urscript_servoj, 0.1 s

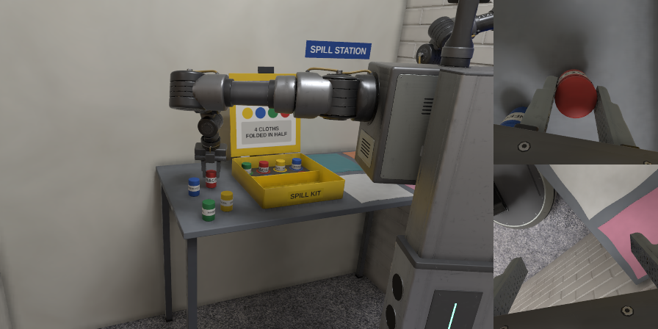R joints 132 17 -109 122 -63 31 111, 410 -109 1102, 0 -1 -100, 100 -8 0, 110. L joints 83 88 -99 101 -60 -7 103, 411 609 858, 25 1 -97, 4 -100 0, 39. Torso joints 724. Base. Camera -846 469 1340, 94 1 -33, 2 -100 4
servoj([2.3068, 0.2909, -1.8979, 2.1319, -1.1034, 0.5448, 1.9363]) # right
rq_move(0) # right
servoj([1.4539, 1.5287, -1.7326, 1.7566, -1.0464, -0.1197, 1.8043]) # left
rq_move(165) # left
set_torso([0.724])
set_base([0.000, 0.000, 0.0000])

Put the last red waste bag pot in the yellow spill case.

servoj([2.3070, 0.2919, -1.8977, 2.1332, -1.1033, 0.5444, 1.9367]) # right
servoj([1.4981, 1.5453, -1.6797, 1.7806, -1.1438, -0.1070, 1.8196]) # left
rq_move(172) # left
set_base([0.000, 0.000, 0.0001])
